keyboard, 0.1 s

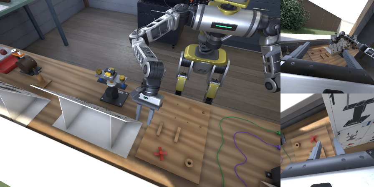R 14 552 320, -17 89 -43, -87 7 48, 40. L 499 352 418, -91 7 -41, -41 -10 91, 110. Base. Camera 716, 0 77 64, 100 0 0

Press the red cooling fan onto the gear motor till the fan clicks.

R> d13 f13 s15 k1 q2 j1
